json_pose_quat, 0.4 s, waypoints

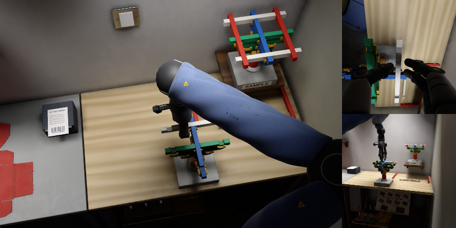R 706 -137 231, 6 1 -100, 90 44 6, 25, tips 0 -24 176, 15 23 178, -15 23 178. Base. Camera 169 -286 1343, 44 15 -88, 30 -95 -1
{"arm": {"position": [0.706, -0.137, 0.231], "rotation": [0.025, 0.529, 0.848, 0.020], "gripper": 0.025, "thumb": [0.000, -0.024, 0.176], "index": [0.015, 0.023, 0.178], "middle": [-0.015, 0.023, 0.178]}, "base": [0.000, 0.000, 0.000]}

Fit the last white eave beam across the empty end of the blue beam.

{"arm": {"position": [0.718, -0.173, 0.253], "rotation": [0.020, 0.525, 0.850, 0.022], "gripper": 0.046, "thumb": [0.000, -0.039, 0.176], "index": [0.015, 0.038, 0.178], "middle": [-0.015, 0.038, 0.178]}, "base": [0.000, 0.000, -0.001]}
